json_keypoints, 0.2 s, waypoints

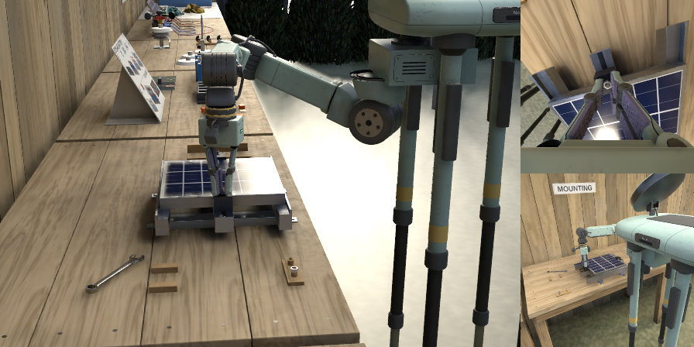R 603 205 108, 0 0 -100, 95 -31 0, 11. Base. Camera 653 1662 599, -8 -95 -31, -100 9 -1
{"arm": {"points": [603.2, 205.6, 228.0, 588.8, 210.1, 108.0, 618.0, 200.6, 108.1]}, "base": [0.0, 0.0, 0.000]}

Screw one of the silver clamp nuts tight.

{"arm": {"points": [603.7, 206.6, 228.0, 596.5, 213.7, 108.0, 610.0, 198.9, 108.0]}, "base": [0.0, -0.1, 0.000]}
